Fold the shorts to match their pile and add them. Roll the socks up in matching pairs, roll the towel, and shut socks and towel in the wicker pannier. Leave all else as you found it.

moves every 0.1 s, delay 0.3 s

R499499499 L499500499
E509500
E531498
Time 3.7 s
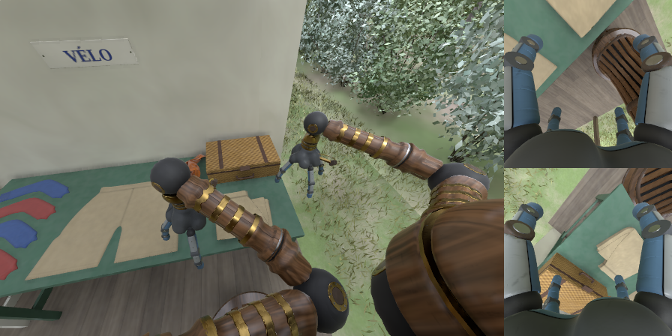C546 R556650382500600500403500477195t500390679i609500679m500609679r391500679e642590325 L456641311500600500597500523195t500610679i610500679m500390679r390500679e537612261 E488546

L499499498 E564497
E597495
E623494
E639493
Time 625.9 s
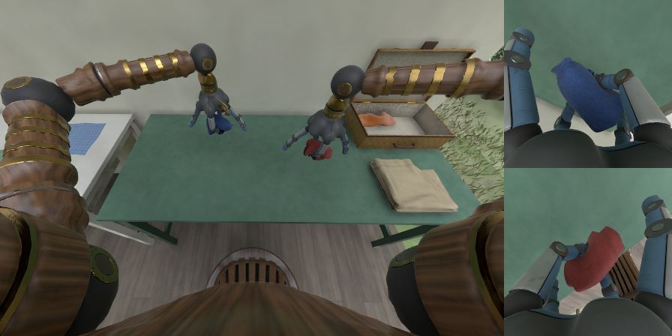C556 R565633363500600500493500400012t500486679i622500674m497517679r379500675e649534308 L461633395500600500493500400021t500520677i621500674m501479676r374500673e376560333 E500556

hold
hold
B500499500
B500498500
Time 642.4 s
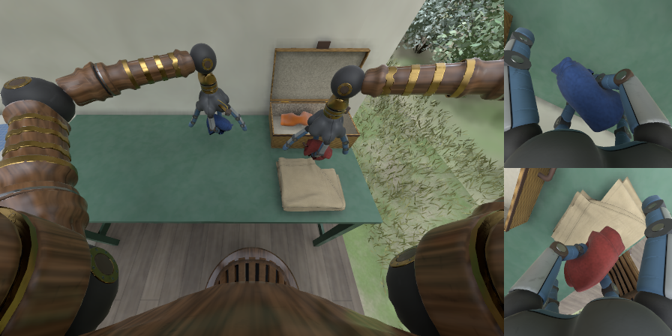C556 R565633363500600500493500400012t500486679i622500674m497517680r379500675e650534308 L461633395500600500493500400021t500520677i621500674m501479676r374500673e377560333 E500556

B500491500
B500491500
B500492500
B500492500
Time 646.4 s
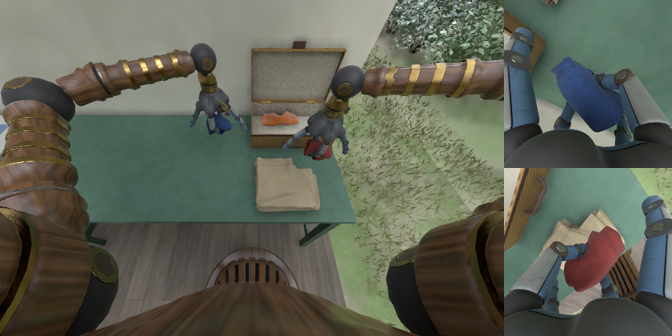C556 R565633363500600500493500400012t500486679i622500674m497517680r379500675e650534309 L461633395500600500493500400021t500520677i621500674m501479676r374500673e377560333 E500556

B500489500
B500490500
B500490500
B500490500
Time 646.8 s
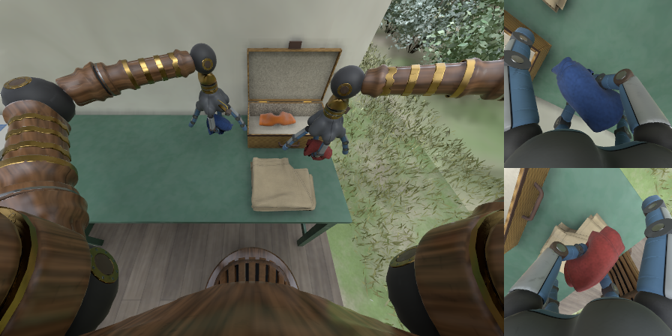C556 R565633363500600500493500400012t500486679i622500674m497517680r379500675e650534308 L461633395500600500493500400021t500520677i621500674m501479676r374500673e377560333 E500556

B500490500
B500490500
B500490500
B500491500
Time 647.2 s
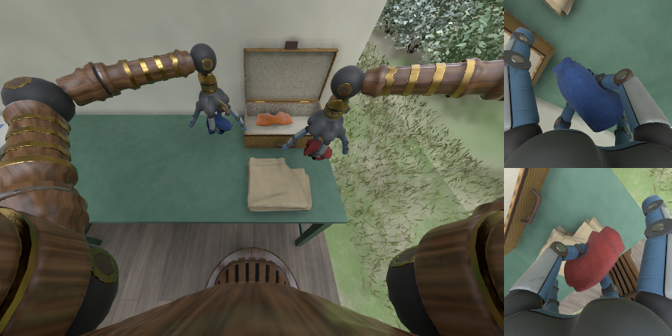C556 R565633363500600500493500400012t500486679i622500674m497517680r379500675e650534309 L461633395500600500493500400021t500520677i621500674m501479676r374500673e377560333 E500556

B500491500
B500491499
B500492500
B500493500
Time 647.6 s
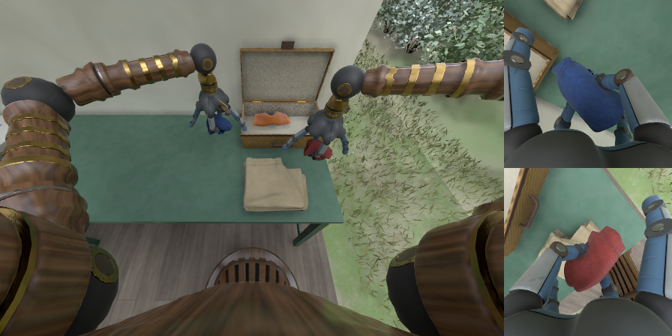C556 R565633363500600500493500400012t500486679i622500674m497517680r379500675e650534309 L461633395500600500493500400021t500520677i621500674m501479676r374500673e377560333 E500556

B500493500
B500494500
B500494500
B500495500
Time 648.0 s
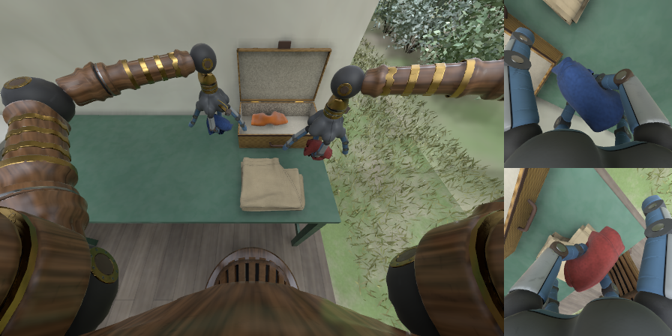C556 R565633363500600500493500400012t500486679i622500674m497517680r379500675e650534308 L461633395500600500493500400021t500520677i621500674m501479676r374500673e376560333 E500556

B500495500
B500496500
B500497500
B500498500
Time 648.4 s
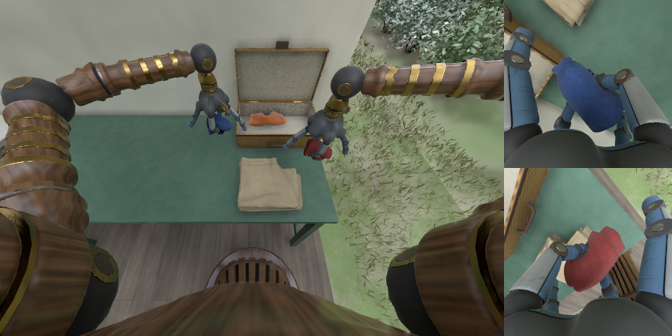C556 R565633363500600500493500400012t500486679i622500674m497517680r379500675e650534309 L461633395500600500493500400021t500520677i621500674m501479676r374500673e377560333 E500556

B500498500
hold
B500499500
B500498500
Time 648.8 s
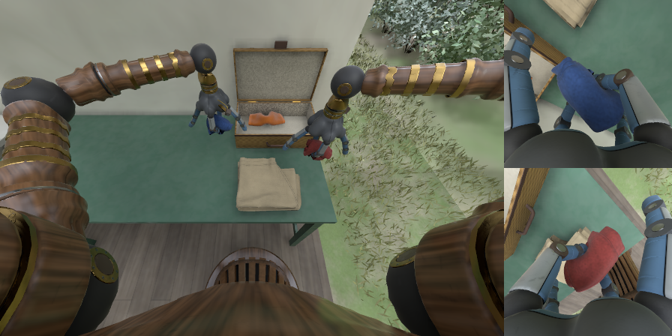C556 R565633363500600500493500400012t500486679i622500674m497517680r379500675e650534308 L461633395500600500493500400021t500520677i621500674m501479676r374500673e376560333 E500556

B500496500
B500494500
B500491500
B500487500
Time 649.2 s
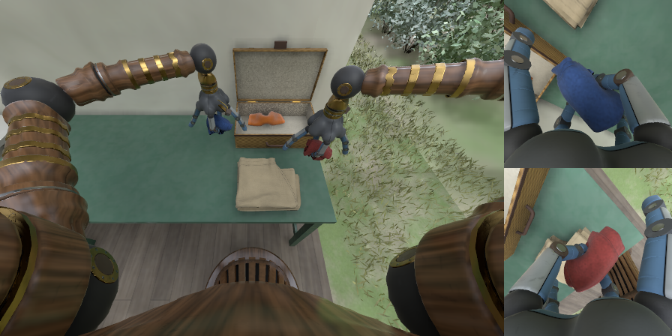C556 R565633363500600500493500400012t500486679i622500674m497517680r379500675e650534309 L461633395500600500493500400021t500520677i621500674m501479676r374500673e377560333 E500556

B500485500
B500485500
B500485499
B500485499
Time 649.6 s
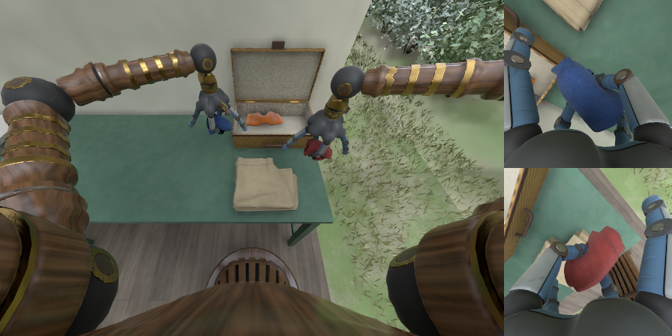C556 R565633363500600500493500400012t500486679i622500674m497517680r379500675e650534309 L461633395500600500493500400021t500520677i621500674m501479676r374500673e377560333 E500556

B500487500
B500490500
B500492500
hold
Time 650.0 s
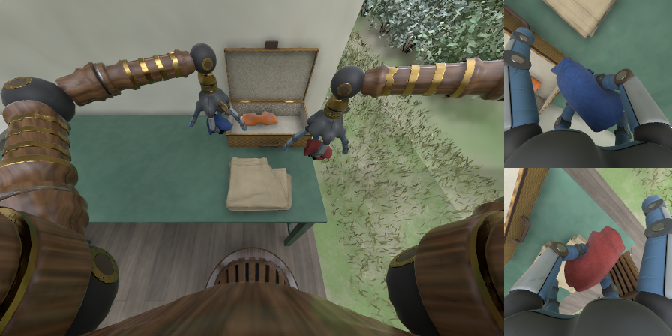C556 R565633363500600500493500400012t500486679i622500674m497517680r379500675e650534309 L461633395500600500493500400021t500520677i621500674m501479676r374500673e376560333 E500556

hold
hold
hold
hold
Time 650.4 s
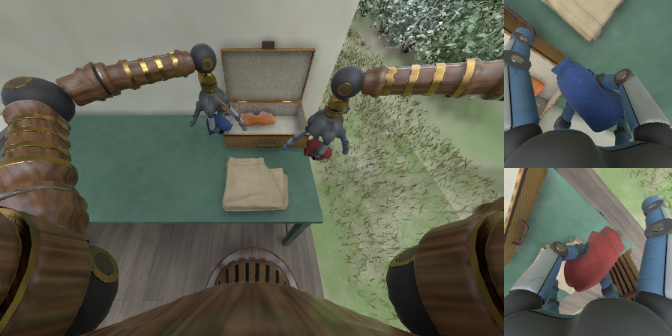C556 R565633363500600500493500400012t500486679i622500674m497517680r379500675e649534308 L461633395500600500493500400021t500520677i621500674m501479676r374500673e376560333 E500556

hold
hold
hold
hold
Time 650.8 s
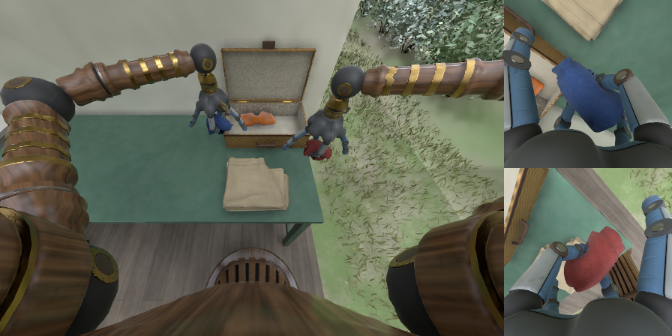C556 R565633363500600500493500400012t500486679i622500674m497517680r379500675e650534309 L461633395500600500493500400021t500520677i621500674m501479676r374500673e377560333 E500556

hold
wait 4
L509499508
L519499518501499500500
L525500522501498500500
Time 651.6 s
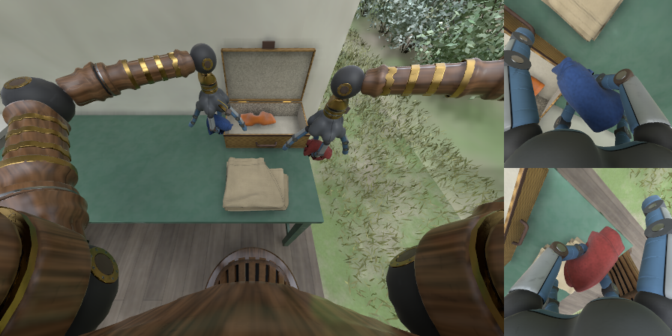C556 R565633363500600500493500400012t500486679i622500674m497517680r379500675e650534309 L461633395500600500493500400021t500520677i621500674m501479676r374500673e377560333 E500556

L524500522502498500500
L523500521e527500514
L522500520502499500500e527499513
L522500519e529500513
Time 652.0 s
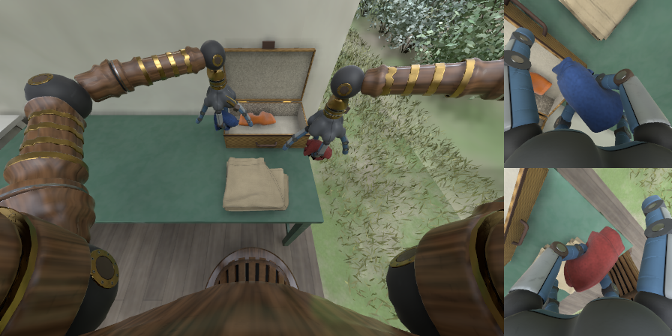C556 R565633363500600500493500400012t500486679i622500674m497517680r379500675e650534309 L469633403500600500495500400021t500520677i621500674m501479676r374500673e384561338 E500556

L523500519502499499500
L522501520502498499500
L522501520
L523503520502499500500
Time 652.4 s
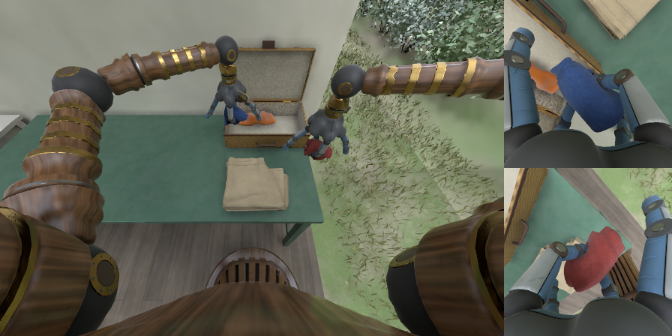C556 R565633363500600500493500400012t500486679i622500674m497517680r379500675e650534308 L478633411499600502496502400021t500520677i621500674m501480676r374500673e396560344 E500556

L523504521502499500500
L523507521502499500500e536503509
L524510521502499500500
L523512520502499500500
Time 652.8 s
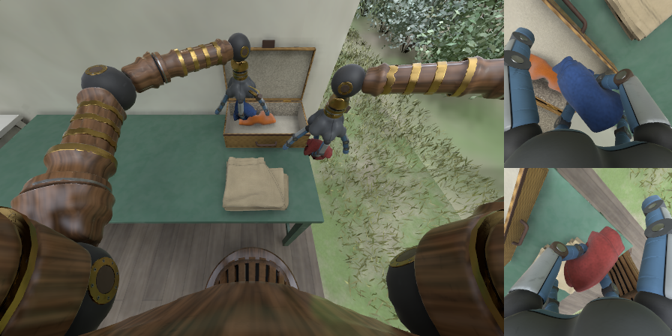C556 R565632363500600500493500400012t500486679i622500674m497517680r379500675e650534308 L489634422500600503498503400021t500520677i621500674m501480676r374500673e409561349 E500556

L520515517
L516516514502499499500
L512518511
L508523508
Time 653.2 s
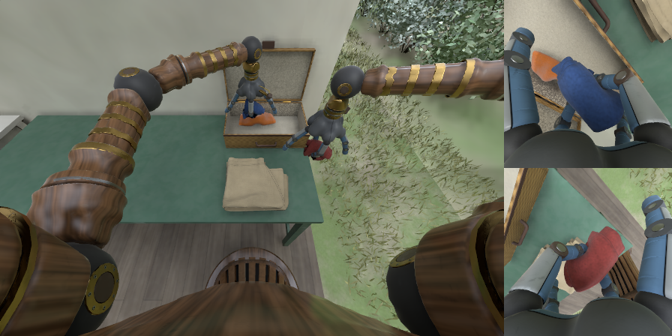C556 R565633363500600500493500400012t500486679i622500674m497517680r379500675e649534308 L499640431499600504500504400021t500520677i621500674m501480676r374500673e424564353 E500556

L507527506
L505531504e520516500
L503533502e517516499
L501531501
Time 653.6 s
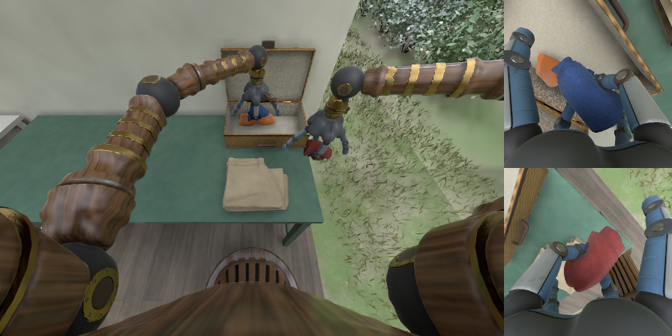C556 R565633363500600500493500400012t500486679i622500674m497517680r379500675e649534308 L504648436500600505500505400021t500520677i621500674m501480676r374500673e435570354 E500556

L500530499
L499530498501500500500
L498530498
L499523499
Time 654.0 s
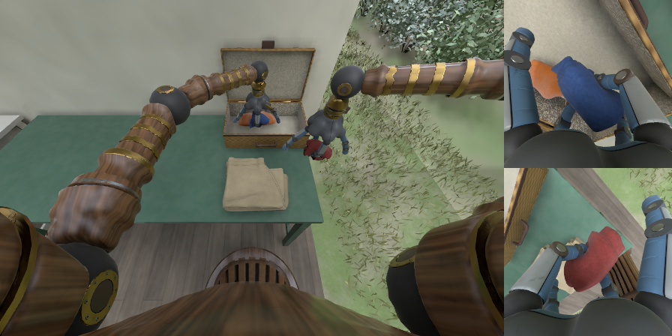C556 R565633363500600500493500400012t500486679i622500674m497517680r379500675e649534308 L506662438500600505501505400021t500520677i621500674m501480676r374500673e440577353 E500556

L499515499
L499510498
L499508498
L499506498
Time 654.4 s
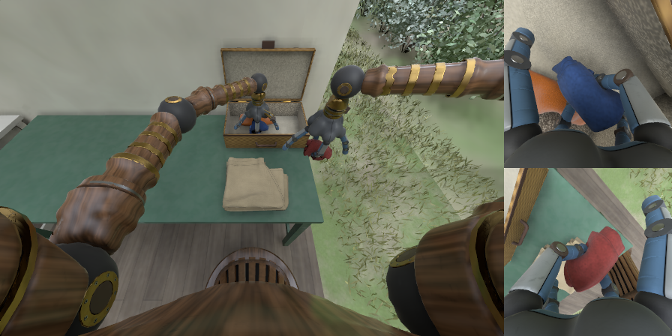C556 R565633362500600500493500400012t500486679i622500674m497517680r379500675e649534308 L506675438500600506501506400021t500520677i621500674m501480676r374500673e443584352 E500556

L499504499
L499502499
hold
hold
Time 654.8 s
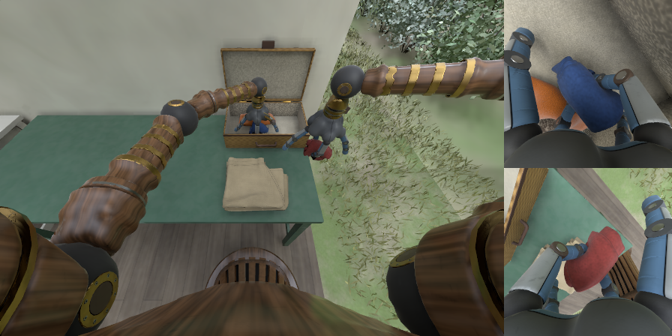C556 R565633363500600500493500400012t500486679i622500674m497517680r379500675e649534308 L506679438500600506500506400021t500520677i621500674m501480676r374500673e444586352 E500556

hold
hold
L498499498e506498500
L498498498
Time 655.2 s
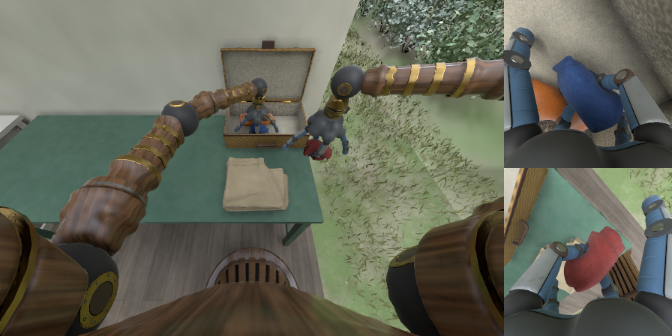C556 R565633363500600500493500400012t500486679i622500674m497517680r379500675e649534308 L506680438500600506500506400021t500520677i621500674m501480676r374500673e444587352 E500556

L498498499
hold
hold
hold
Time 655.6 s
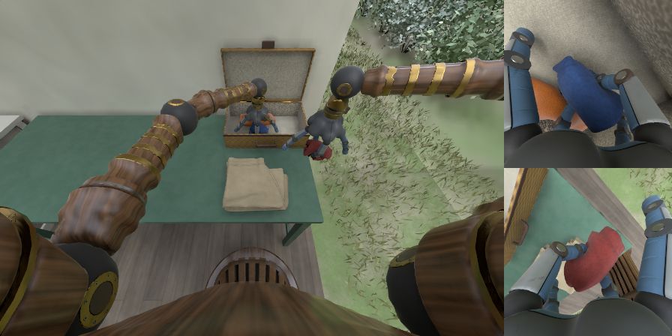C556 R565633363500600500493500400012t500486679i622500674m497517680r379500675e649534308 L506680438500600506500506400021t500520677i621500674m501480676r374500673e444586352 E500556

Lm499501500r493500496
L499499498499499500500t500509502i507500496m499491502r491500494
Lt500523502i518500489m499476503r486500490
Lt500526501i520500487m500468502r491500493
Lt500523500i518500487m500474501r493500494
Lt500515500r493500494
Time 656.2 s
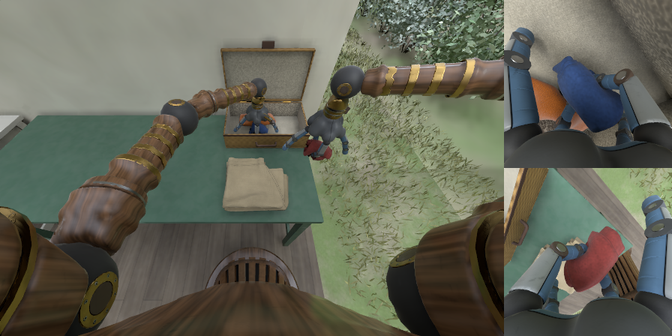C556 R565633363500600500493500400012t500486679i622500674m497517680r379500675e649534308 L506680438500600505501505400024t500522677i622500674m500478677r370500670e445586352 E500556

Lr493500494
hold
hold
hold
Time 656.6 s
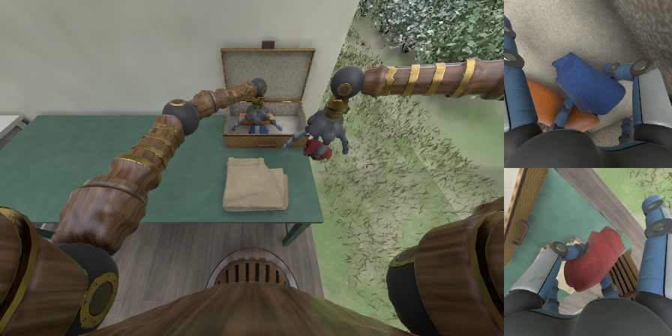C556 R565633363500600500493500400012t500486679i622500674m497517680r379500675e649534308 L506680438500600505501505400080t500549678i643500660m500449679r361500663e445586352 E500556

Lr499500499
hold
hold
hold
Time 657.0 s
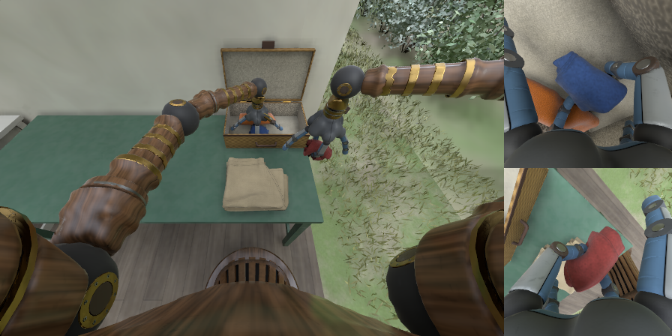C556 R565633363500600500493500400012t500486679i622500674m497517680r379500675e649534308 L506680438500600505501505400089t500555679i646500658m500446679r355500658e445586352 E500556

hold
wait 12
R498499504500499500500 L498484499
R497499510500498500500 L498469499
R496498514501497500500 L498461499
